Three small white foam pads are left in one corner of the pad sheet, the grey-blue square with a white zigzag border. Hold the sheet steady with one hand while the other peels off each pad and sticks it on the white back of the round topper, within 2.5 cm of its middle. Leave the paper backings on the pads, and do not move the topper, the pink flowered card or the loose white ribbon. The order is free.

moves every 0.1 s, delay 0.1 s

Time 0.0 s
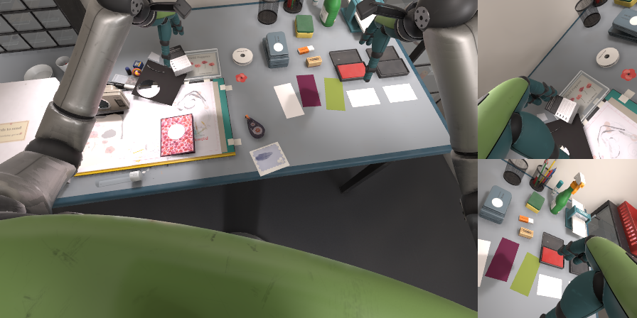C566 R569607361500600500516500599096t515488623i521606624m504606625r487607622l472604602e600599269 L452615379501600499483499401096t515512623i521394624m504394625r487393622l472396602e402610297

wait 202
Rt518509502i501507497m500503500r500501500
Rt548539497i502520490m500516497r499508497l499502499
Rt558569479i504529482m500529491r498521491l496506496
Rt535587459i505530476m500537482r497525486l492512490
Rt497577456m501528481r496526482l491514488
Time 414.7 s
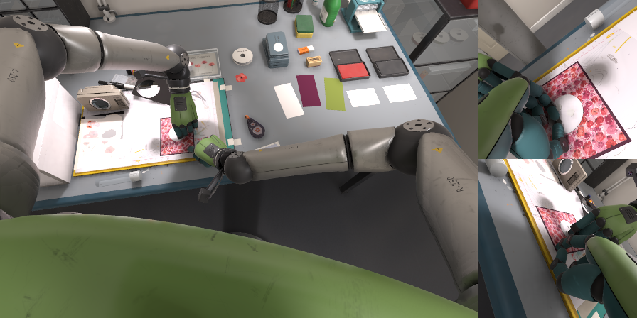C566 R469671322494598519426483565000t532578594i529610621m506540564r490538559l478537555e569592294 L448671349495600496487503599000t517464606i519443607m506456571r490460564l479461557e411571328

Ri499498501
hold
hold
hold
Ri500499500
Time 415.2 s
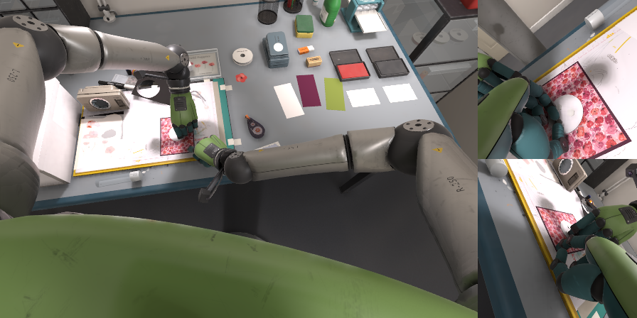C566 R469671322494598519426483565000t532578594i528610622m506540564r490538559l478537555e569592294 L448671349495600496487503599000t517464606i519443607m506456571r490460564l479461557e411571328

hold
hold
Lt500501500i500499500
hold
Li500498500
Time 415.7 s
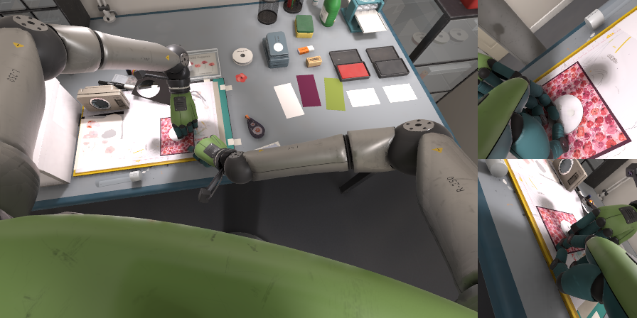C566 R469671322494598519426483565000t532578594i528610621m506540564r490538559l478537555e569592294 L448671349495600496487503599000t517464606i519443607m506456571r490460564l479461557e411571328

Ri501498501 Lm500500502r500500501l500500501
Lr500500502l500500502
Lm500500502
hold
Lm500500501
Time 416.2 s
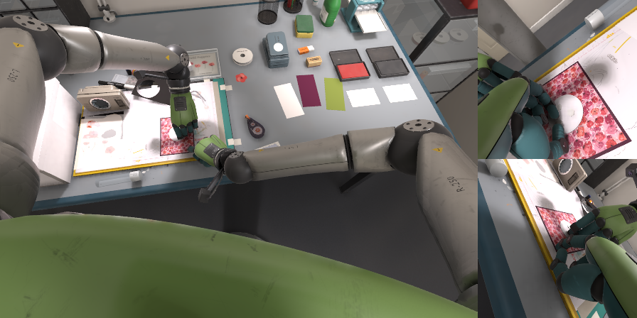C566 R469671322494598519426483565000t532578594i529610622m506540564r490538559l478537555e569592294 L448671349495600496487503599002t517465606i519441607m506456573r490460565l479461559e411571328

hold
Ri500498500
hold
hold
Ri499498501
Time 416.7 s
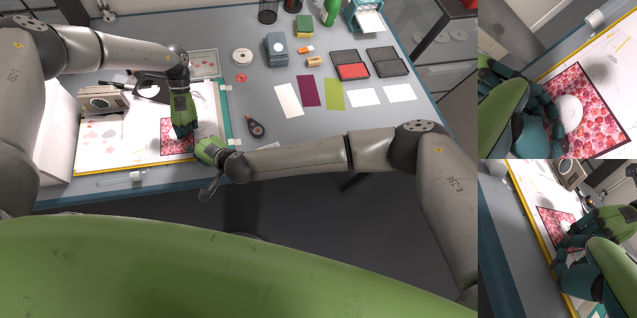C566 R469671322494598519426483565000t532578594i529610621m506540564r490538559l478537555e569592294 L448671349495600496487503599002t517465606i519441607m506456574r490460565l479461559e411571328

Lr500500501
hold
Ri500498501
hold
hold
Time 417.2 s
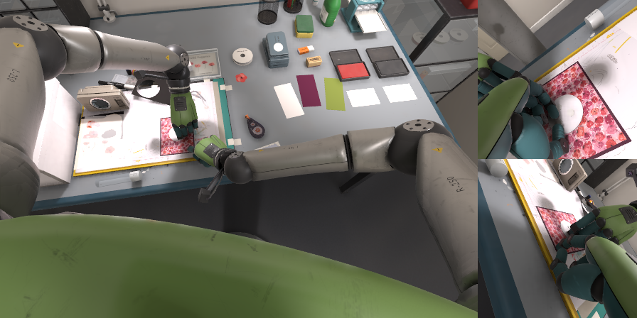C566 R469671322494598519426483565000t532578594i528610621m506540564r490538559l478537555e569592294 L448671349495600496487503599002t517465606i519441607m506456574r490460566l479461559e411571328

hold
hold
hold
L499499500
L499498501
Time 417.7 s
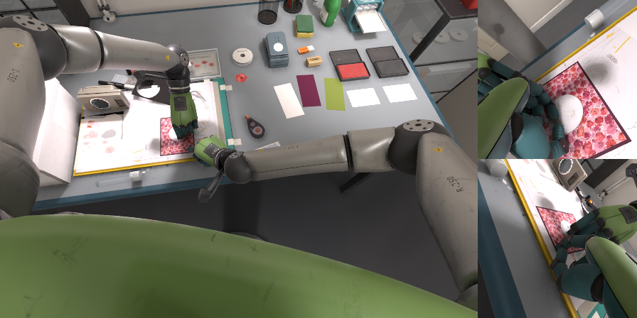C566 R469671322494598519426483565000t532578594i529610621m506540564r490538559l478537555e569592294 L448671349495600496487503599002t517465606i519441607m506456574r490460566l479461559e411571328

L500498501
L500498503
Ri500499500 L500498505
L499499506
L499501505
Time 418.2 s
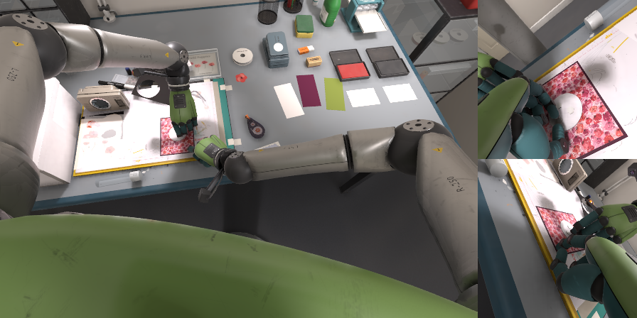C566 R469671322494598519426483565000t532578594i529610621m506540564r490538559l478537555e569592294 L448670350495600496487503599002t517465606i519441607m506456574r490460566l479461559e411570328

L499502503
Ri500498501 L500502502
hold
L500501500
L500501500
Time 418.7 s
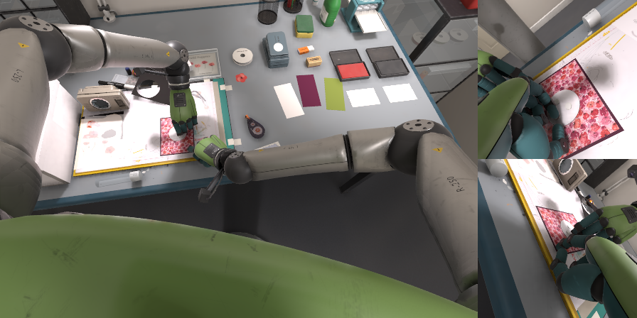C566 R469671322494598519426483565000t532578594i529610621m506540564r490538559l478537555e569592294 L448671351495600496487504599002t517465606i519441607m506456574r490460566l479461559e412571328

L500502500
hold
L500501500
L500501500i499500501
hold
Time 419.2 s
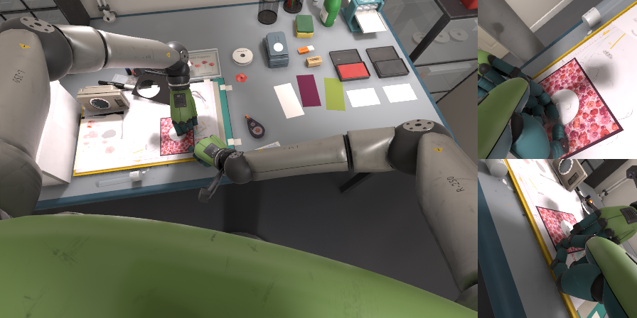C566 R469671322494598519426483565000t532578594i529610621m506540564r490538559l478537555e569592294 L448671351495600496487503599001t517465606i519441607m506456574r490460566l479461559e412572328

L500501500
hold
Li499499501
hold
hold
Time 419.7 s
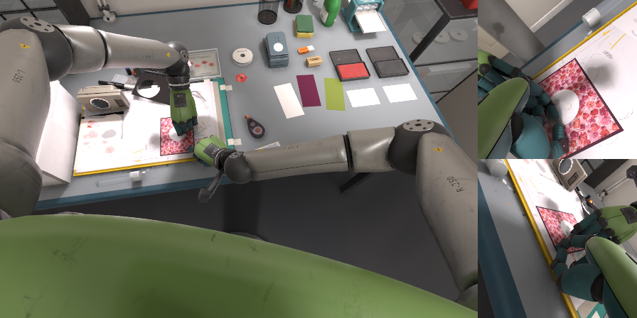C566 R469671322494598519426483565000t532578594i529610621m506540564r490538559l478537555e569592294 L448671351495600496487504599001t517465606i518442607m506456574r490460566l479461559e412572328

hold
Li499499501
hold
hold
hold
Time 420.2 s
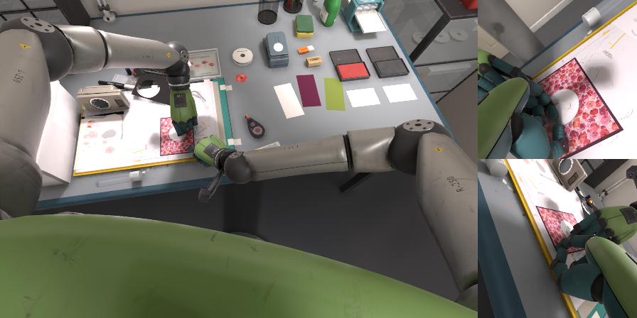C566 R469671322494598519426483565000t532578594i529610621m506540564r490538559l478537555e569592294 L448671351495600496487504599001t517465606i518441607m506456574r490460566l479461559e413572328

Li499498502
hold
Ri501499501
hold
hold
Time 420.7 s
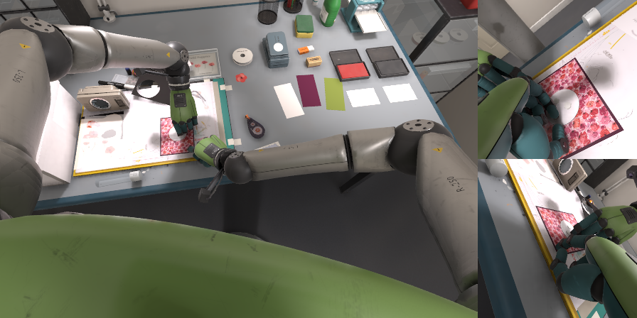C566 R469671322494598519426483565000t532578594i529610622m506540564r490538559l478537555e569592294 L448671352495600496487504599002t517465606i518441608m506456574r490460566l479461559e412572328

Ri500499500
hold
hold
hold
L499501500
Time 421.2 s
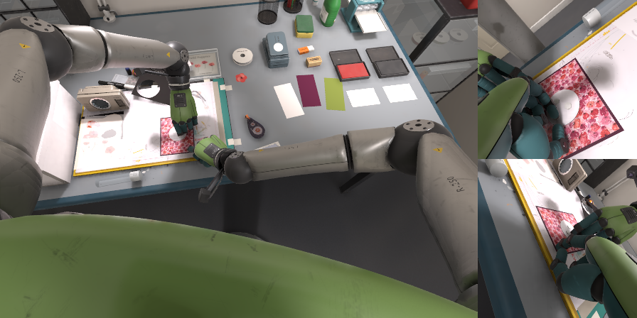C566 R469671322494598519426483565000t532578594i529610621m506540564r490538559l478537555e569592294 L448671352495600496487504599002t517465606i518441608m506456574r490460566l479461559e412571328

hold
L500500500
hold
L500499500
L500498500i500500501
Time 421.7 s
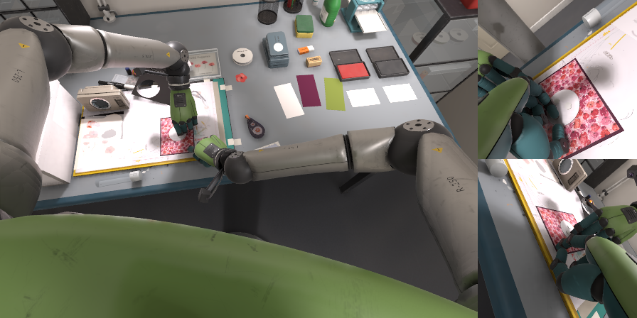C566 R469671322494598519426483565000t532578594i529610621m506540564r490538559l478537555e569592294 L448671351495600496487504599002t517465606i518440609m506456574r490460566l479461559e412571328

Ri500498501 L500497500
L500496500i500501499
L500494500
L500492500
L500493500
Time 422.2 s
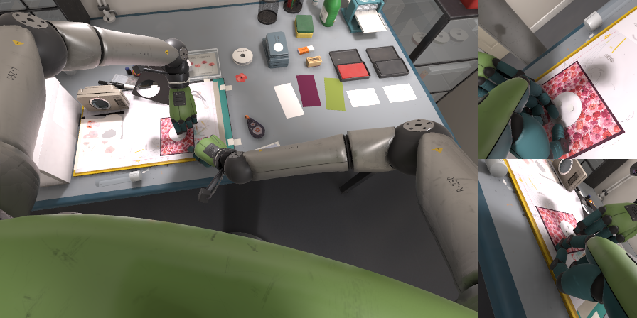C566 R469671322494598519426483565000t532578594i529610622m506540564r490538559l478537555e569592294 L448668351495600496487503599002t517465606i518441608m506456574r490460566l479461559e411570328

hold
hold
hold
L500500500
hold
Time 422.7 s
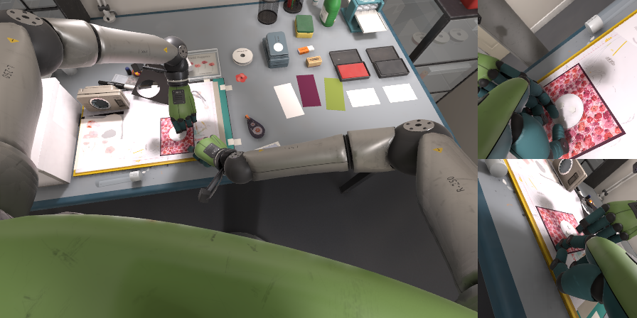C566 R469671322494598519426483565000t532578594i529610622m506540564r490538559l478537555e569592294 L448667351495600496487503599002t517465606i518441608m506456574r490460566l479461559e410569328

hold
Ri499499500
hold
hold
hold
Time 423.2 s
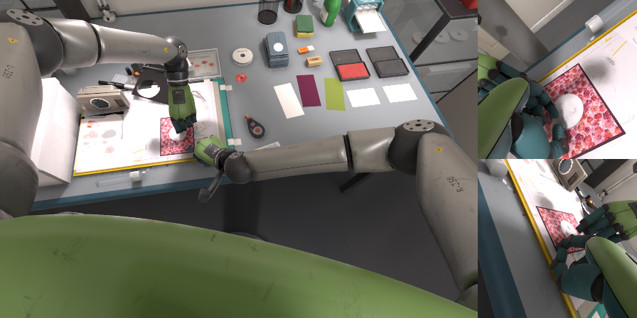C566 R469671322494598519426483565000t532578594i528610621m506540564r490538559l478537555e569592294 L448667351495600496487503599002t517465606i518441608m506456574r490460566l479461559e410569328

hold
Ri500498500
hold
hold
R500500500i500497501 L500497500
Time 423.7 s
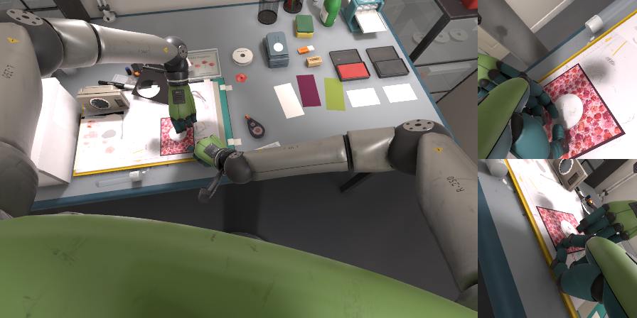C566 R469671322494598519426483565000t532578594i528610621m506540564r490538559l478537555e569592294 L448667351495600496487503599002t517465606i518441608m506456574r490460566l479461559e410569328

R500499500 L500492500t500503500i500497499
R500498500 L499487501t500509501i499492500
R500497500i500497502 L498483501t500511501i499490500
R500496500 L497479500t500508500
R500494500i501502500 L495476501
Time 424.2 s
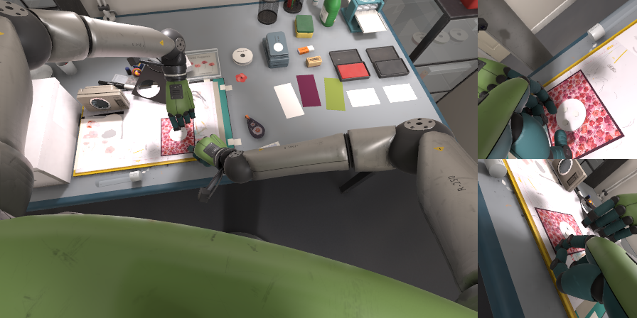C566 R469670322494598519426483565000t532578594i528607622m506540564r490538559l478537555e569591294 L447661352495600496487503599016t517474607i517432608m506456574r490460566l479461559e408565328

R499491500i500503499 L492475502
R500488500i500503499 L491476502
R502483500 L491480502
R506478499e508483506 L492485502e493489498
R515472496e518478505 L495490502e496491499
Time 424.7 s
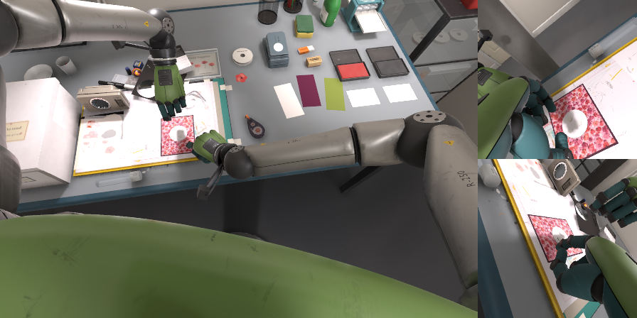C566 R470663321494598518426483565000t532578594i529610622m506540564r490538559l478537555e570588295 L443648353495600496487503599018t517476606i517430608m506456574r490460566l479461559e401558326

R527469494e529475501 L497494501
R534471492e536475496 L498497500
R537475491e538477492
R533480492e533480490
R527485494e526483491
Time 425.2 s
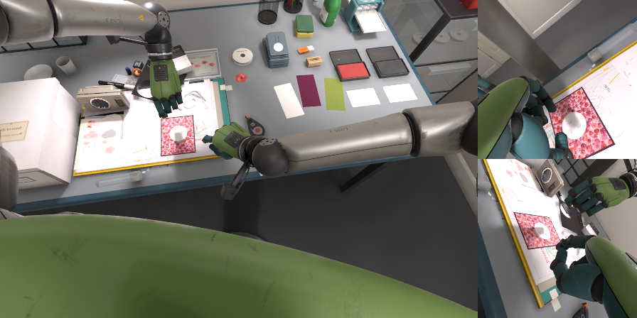C566 R486647317494598519426483565000t532578594i529610622m506540564r490538559l478537555e586575295 L441646353495600496487503599018t517476606i517430608m506456574r490460566l479461559e400555326

R518490496
R512493497
R506496499
hold
hold
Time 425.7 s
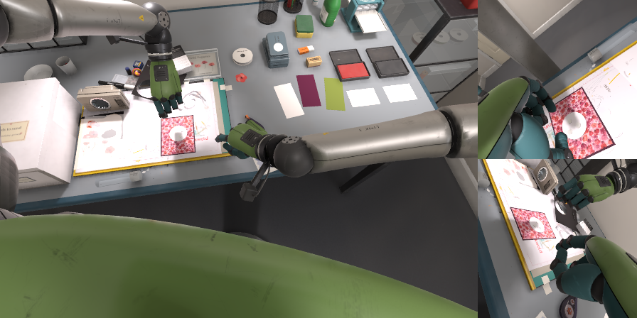C566 R493643316494598519426483565000t532578594i529610622m506540564r490538559l478537555e595570291 L441646353495600496487503599018t517476606i517430608m506456574r490460566l479461559e400555326

hold
hold
hold
hold
hold
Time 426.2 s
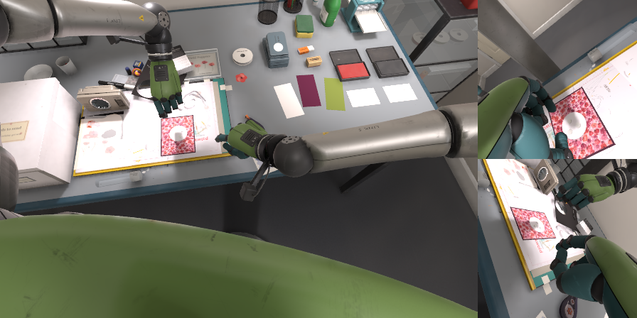C566 R493643316494598518426483565000t532578594i529610622m506540564r490538559l478537555e595570291 L441646353495600496487503599018t517476606i517430608m506456574r490460566l479461559e400555326

hold
hold
hold
hold
hold
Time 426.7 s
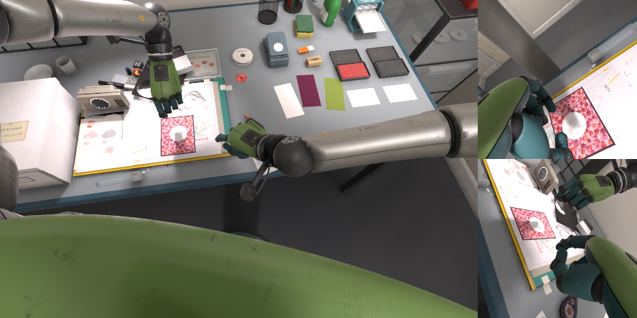C566 R493643316494598518426483565000t532578594i529610622m506540564r490538559l478537555e595570291 L441646353495600496487503599018t517476606i517430608m506456574r490460566l479461559e400555326

hold
hold
hold
hold
hold
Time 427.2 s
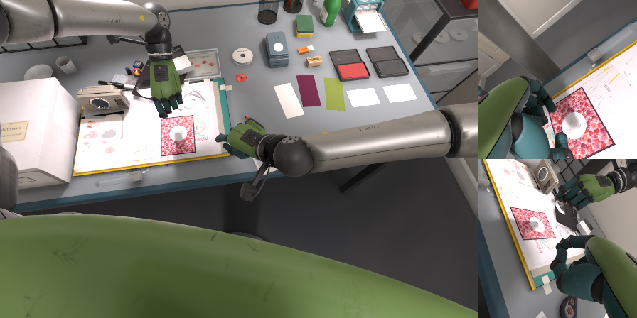C566 R493643316494598518426483565000t532578594i529610622m506540564r490538559l478537555e595570291 L441646353495600496487503599018t517476606i517430608m506456574r490460566l479461559e400555326

hold
hold
hold
hold
hold
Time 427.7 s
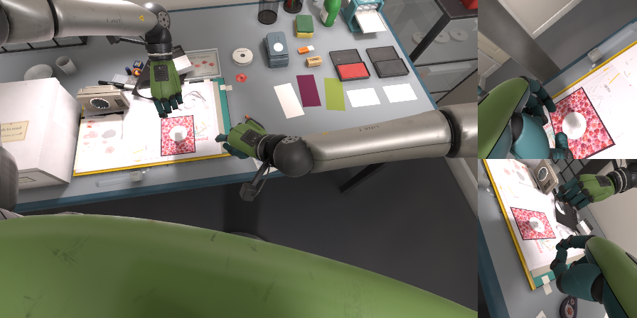C566 R493643316494598518426483565000t532578594i529610622m506540564r490538559l478537555e595570291 L441646353495600496487503599018t517476606i517430608m506456574r490460566l479461559e400555326

hold
hold
hold
hold
hold
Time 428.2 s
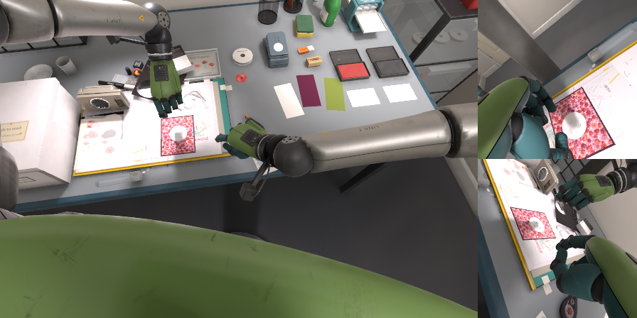C566 R493643316494598518426483565000t532578594i529610622m506540564r490538559l478537555e595570291 L441646353495600496487503599018t517476606i517430608m506456574r490460566l479461559e400555326

hold
hold
hold
hold
hold
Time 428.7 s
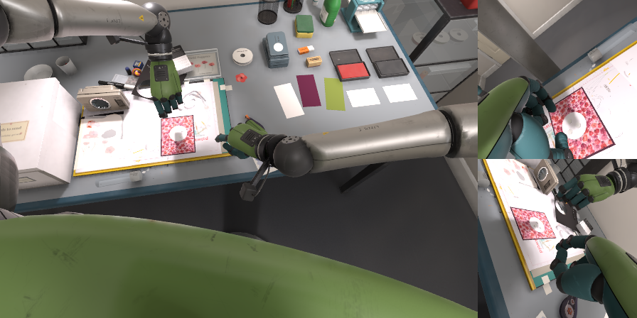C566 R493643316494598518426483565000t532578594i529610622m506540564r490538559l478537555e595570291 L441646353495600496487503599018t517476606i517430608m506456574r490460566l479461559e400555326

hold
hold
hold
hold
hold
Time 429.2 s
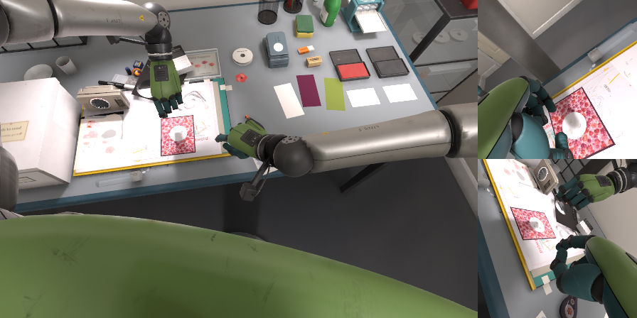C566 R493643316494598518426483565000t532578594i529610622m506540564r490538559l478537555e595570291 L441646353495600496487503599018t517476606i517430608m506456574r490460566l479461559e400555326

done
